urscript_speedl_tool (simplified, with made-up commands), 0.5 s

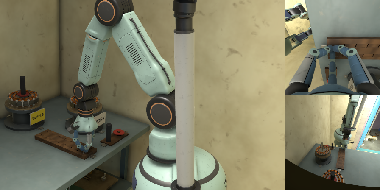R -178 767 1323, 0 100 0, -48 1 88, 2, tips 0 -6 147, 6 5 146, -10 6 146. Base. Camera 806, 3 37 93, 100 -7 0

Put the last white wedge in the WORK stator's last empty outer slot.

speedl(in_tool([-0.001, 0.001, -0.063, 0.00, 0.00, 0.17]), a=5)
rq_move(254)
set_thumb([0.000, 0.000, 0.000])
set_index([0.000, 0.000, 0.000])
set_middle([0.000, 0.000, 0.000])
set_base([0.000, 0.000, 0.000])
